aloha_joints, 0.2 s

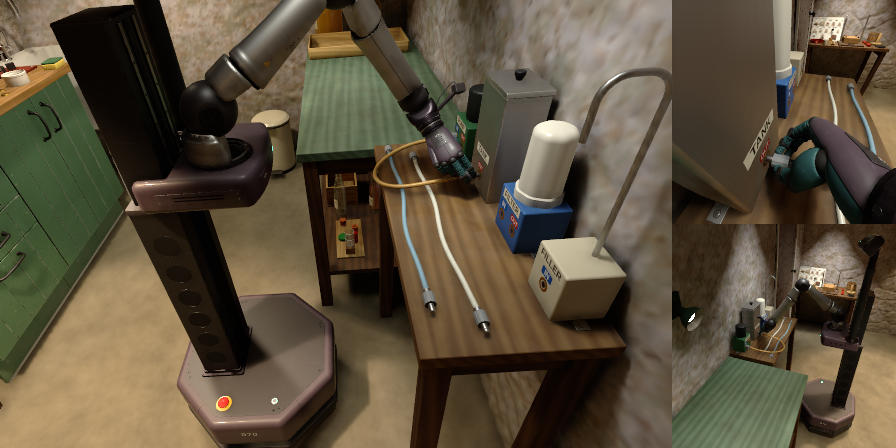R joints -18 55 7 89 103 -55 3, 646 75 853, 58 -2 -82, -3 -100 0, 14, tips 14 33 124, 23 61 125, 5 63 125, -10 43 56, -22 42 51. Torso joints 680. Base. Camera 333 -790 1402, -3 78 -62, 100 -2 -7
[-0.308, 0.964, 0.125, 1.548, 1.802, -0.962, 0.057, 0.15, 0.014, 0.033, 0.124, 0.023, 0.061, 0.125, 0.005, 0.063, 0.125, -0.010, 0.043, 0.056, -0.022, 0.042, 0.051, 0.680, 0.000, 0.000, 0.000]

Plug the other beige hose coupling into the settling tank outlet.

[-0.306, 0.990, 0.135, 1.488, 1.840, -0.999, 0.028, 0.00, 0.021, 0.074, 0.102, 0.020, 0.040, 0.116, 0.005, 0.040, 0.112, -0.010, 0.042, 0.056, -0.021, 0.041, 0.051, 0.680, 0.000, 0.000, 0.000]
